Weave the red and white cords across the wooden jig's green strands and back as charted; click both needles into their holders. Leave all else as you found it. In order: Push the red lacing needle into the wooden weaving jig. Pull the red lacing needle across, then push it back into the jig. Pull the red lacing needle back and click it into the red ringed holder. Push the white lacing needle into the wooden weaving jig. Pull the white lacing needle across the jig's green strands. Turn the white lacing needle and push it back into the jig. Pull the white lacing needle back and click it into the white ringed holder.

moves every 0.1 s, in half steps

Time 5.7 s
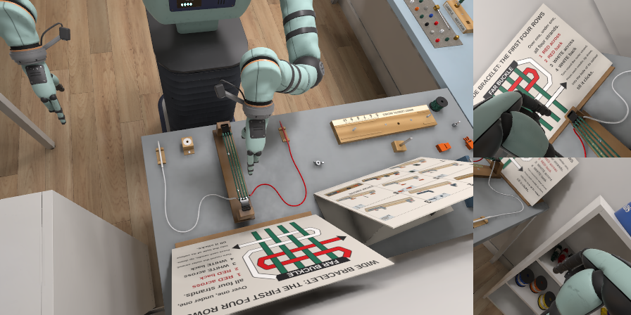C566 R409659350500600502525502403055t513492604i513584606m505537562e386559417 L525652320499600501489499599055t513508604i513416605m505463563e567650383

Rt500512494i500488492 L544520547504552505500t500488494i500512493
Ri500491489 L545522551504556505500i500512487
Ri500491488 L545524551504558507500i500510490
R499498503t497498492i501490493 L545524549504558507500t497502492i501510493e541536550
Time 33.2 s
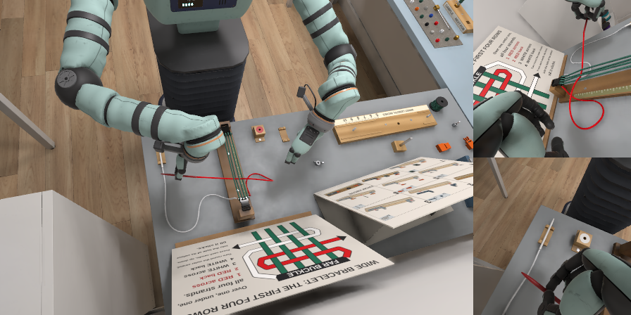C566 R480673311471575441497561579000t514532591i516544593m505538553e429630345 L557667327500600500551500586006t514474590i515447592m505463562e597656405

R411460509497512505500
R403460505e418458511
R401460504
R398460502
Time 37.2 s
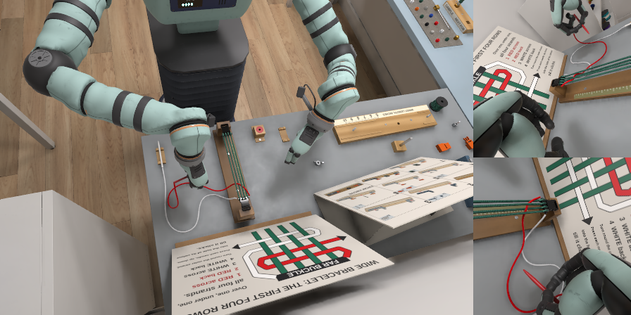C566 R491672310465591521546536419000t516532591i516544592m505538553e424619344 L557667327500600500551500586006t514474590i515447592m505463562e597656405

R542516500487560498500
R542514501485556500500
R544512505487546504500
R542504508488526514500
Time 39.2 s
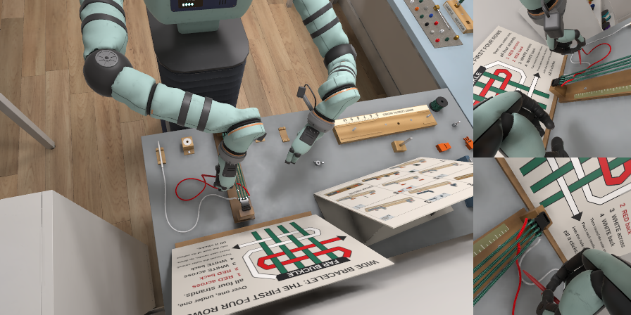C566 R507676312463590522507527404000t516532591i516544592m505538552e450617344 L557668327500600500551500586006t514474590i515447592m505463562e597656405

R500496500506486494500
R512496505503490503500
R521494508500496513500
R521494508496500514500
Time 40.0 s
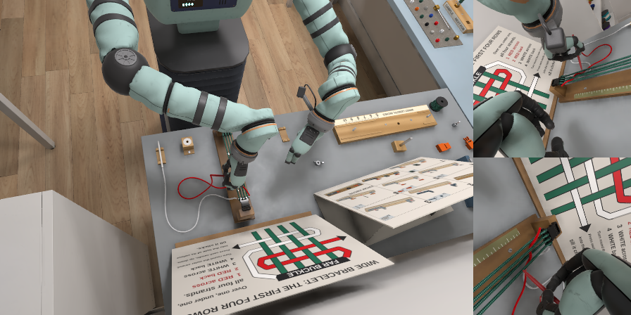C566 R512676312453586520511529405000t516532591i516544592m505538552e459618347 L557667327500600500551500586006t514474590i515447592m505463562e597656405

R499510503499500503500
R501508504
R504506505
R506506505499500498500
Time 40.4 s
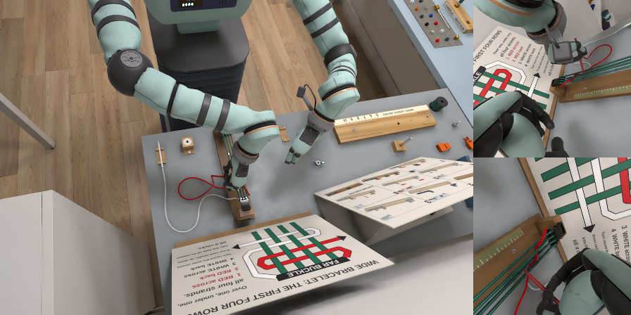C566 R512679313451585520511528405000t516532591i516544592m505538552e460619347 L557668327500600500551500586006t514474590i515447592m505463562e597656405

R506504505
R506502505501500497500
R503502503501500496500
R496502501502500487500
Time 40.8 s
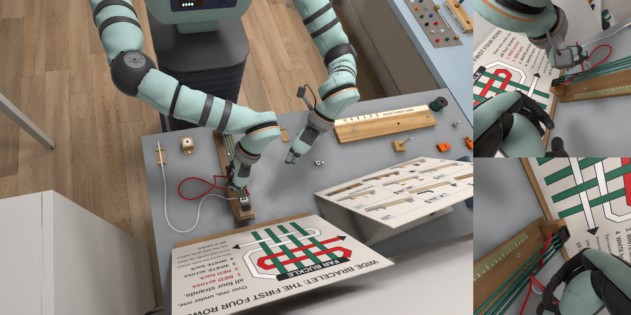C566 R514680313453586520511529405000t516532591i516544592m505538552e461620348 L557668327500600500551500586006t514474590i515447592m505463562e597656405

R492502500506500477500
R489500499508500470500
R487500500508500466500
R489500499508500466500t499506497i501493496m500500501
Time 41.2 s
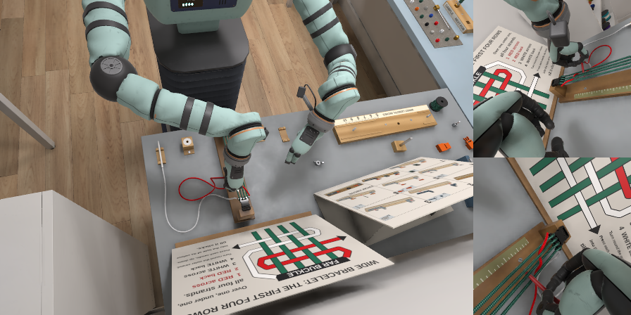C566 R513681313472593525517530406000t516532591i516544592m505538552e450622345 L557668327500600500551500586006t514474590i515447592m505463562e597656405

R489502499508500466500t499507496i501493495
R490504501508500466500t499508495i502492494
R490506501508500466500t500509495i502491494
R490506501510500465500
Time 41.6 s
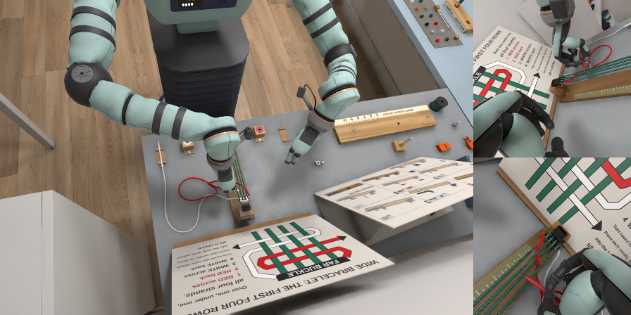C566 R512683313496595531525531408000t514532591i516544592m505538553e436627344 L557668327500600500551500586006t514474590i515447592m505463562e597656405

R492504500510500465500
R494504500508500466500t501508496
R496506501508500464500t501507496i502493495
R499504503508500464500t500506497i501494496
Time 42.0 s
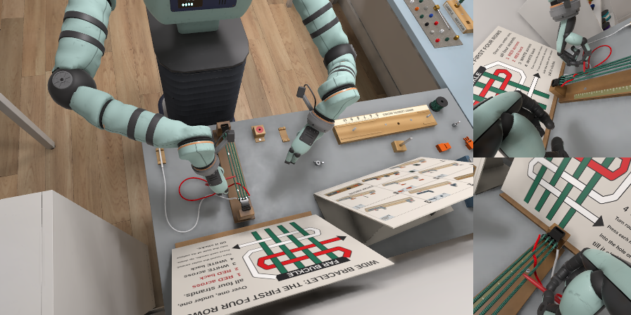C566 R512685313520591537533529410000t515532591i516544592m505538553e426635346 L557667327500600500551500586006t514474590i515447592m505463562e597656405

R503502503510500464500t501507496i502493495
R508504504510500464500t500506497
R512506505509500468500
R510500505503500489500i501494496
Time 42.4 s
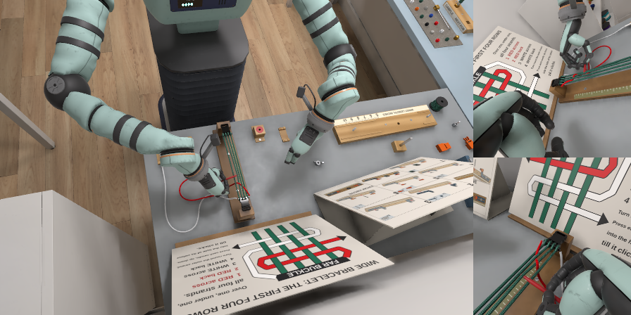C566 R514686313542580543541526412000t515532591i516544592m505538553e420643350 L557667327500600500551500586006t514474590i515447592m505463562e597656405

R506492505496500514500
R506486505492500530500i502493496
R504486505492500534500t501508496i502492495
R501486502490500536500t501509495i501491494
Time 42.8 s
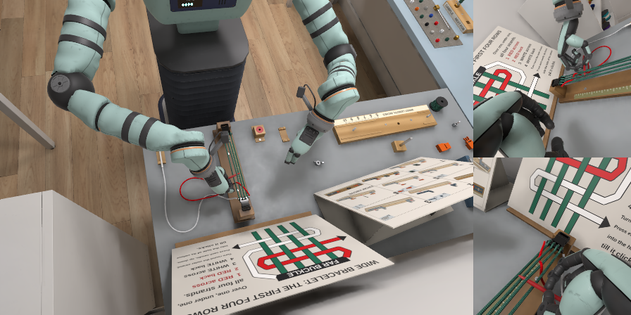C566 R515685313528587540536528411000t514532591i519544593m505538553e425637347 L557667327500600500551500586006t514474590i515447592m505463562e597656405

R499484503490500536500t501510494i499490492
R497484503490500536500t503511494i502489492
R496486501490500536500t503512493i502488491
R498488501490500536500
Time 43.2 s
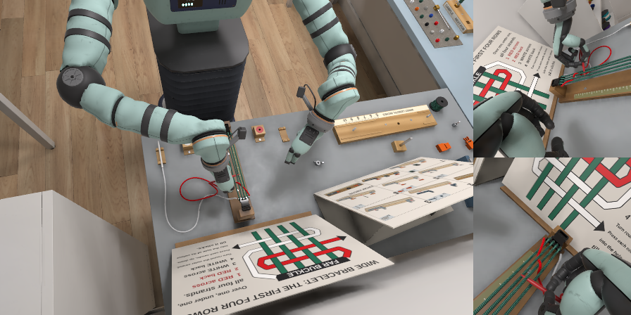C566 R514682313503594533528531409000t514532591i516544592m505538553e434629344 L557667327500600500551500586006t514474590i515447592m505463562e597656405

R503492501490500536500
R506494505492500534500t502508496i502491494
R510494505494500527500t502505497i501494496m500500499
R513500507499500503500
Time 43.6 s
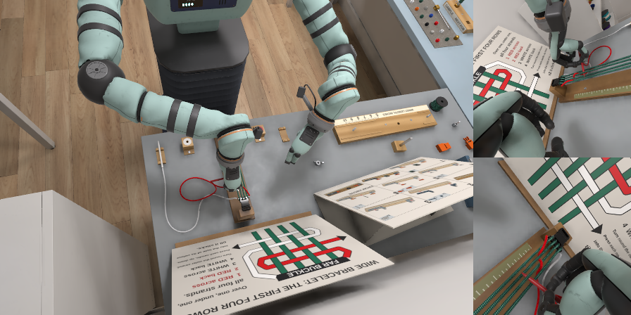C566 R514682313480594528520531407000t514532591i516543592m505538553e446623344 L557668327500600500551500586006t514474590i515447592m505463562e597656405

R513506507504500480500t501505498i501495497
R506504505504500480500t500502499i500498499m500500501
R501500502t499500500i500501500m500500501
Rt500499500i500501500
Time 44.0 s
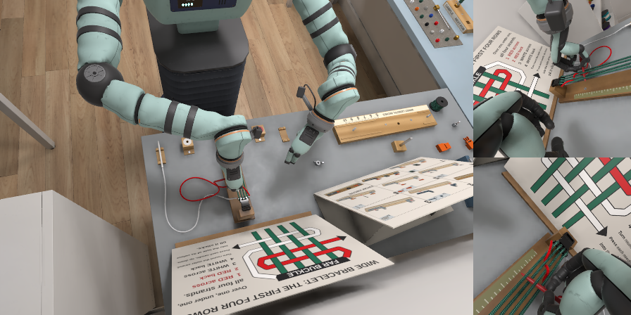C566 R517683314490595530523531408000t514532591i516544593m505537553e444626344 L557667327500600500551500586006t514474590i515447592m505463562e597656405

Rt500498500i500502500
Rt501497500i500502500
Rt500494500i499507500m500500501
Rt500494500i499508499m500499505
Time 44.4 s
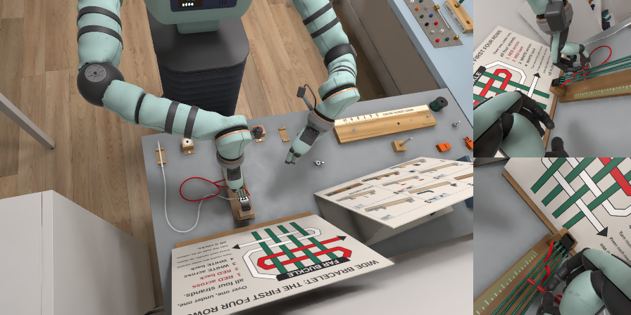C566 R517683314490595530523531408001t514529591i516547593m505538553e444626344 L557668327500600500551500586006t514474590i515447592m505463562e597656405

Rt500497500m500500505
Rm500500505
Rm500500505
hold
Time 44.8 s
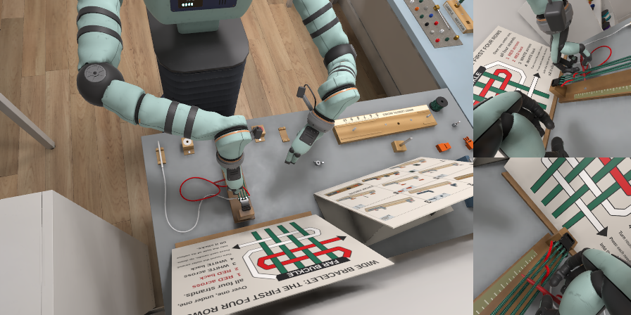C566 R517683314490595530523531408007t514526591i515554592m505537559e444626344 L557668327500600500551500586006t514474590i515447592m505463562e597656405

hold
hold
R485496498500504500500m500500501 L496496501501514496500
R469494493499510498500 L494496500502530493500
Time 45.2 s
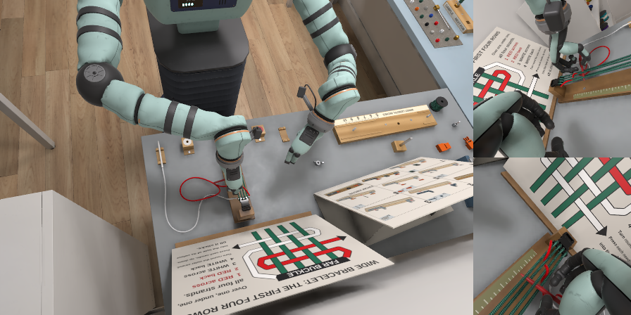C566 R516683314490595530522531408007t514526591i515554592m505537562e443626344 L557667327501600501555499584006t514474590i515447592m505463562e597655405

R452494486499516498500 L491496499505546488500e485484471
R440492483501520497500 L489498497508558485500e480476462
R445492492501520497500 L487498498509564482500e478470457
R459490502499516498500 L489496499507564483500e474468458
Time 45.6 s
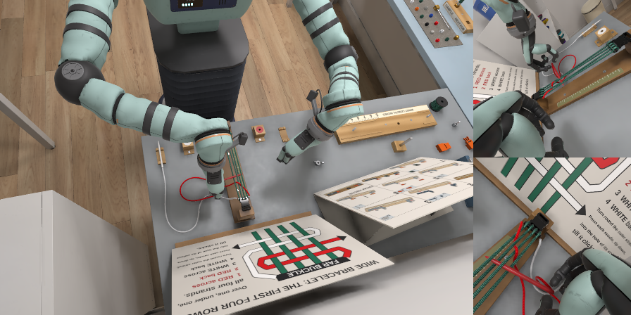C566 R505682311496595531510531405007t514526591i515554592m505537562e433625344 L555668326512599503583488555006t514474590i515447592m505463562e594650398

R484490515 L491496499507564483500e472466458
R503492524 L491496499507564483500e468464458
R518498524 L492498500507562483500e467468460
R529498518 L492496500507562483500e463468463
